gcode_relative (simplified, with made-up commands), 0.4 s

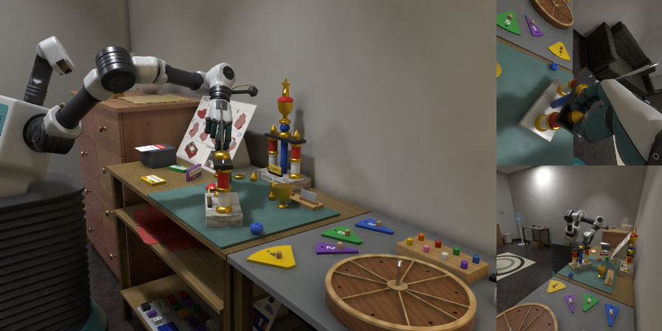R 433 -590 916, -13 9 -99, -58 -81 1, 12, tips 7 33 123, 26 59 124, 6 60 125, -10 43 56, -22 42 51. Base. Camera -404 -1550 1210, 68 69 -27, 71 -70 0

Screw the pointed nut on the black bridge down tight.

G91 G1 X0.0 Y0.0 Z0.0 A0.0 B0.0 C0.0 S0.0
M100 (thumb) -18.1 -33.5 14.4
M100 (index) 4.5 14.5 5.9
M100 (middle) 0.7 14.8 7.0
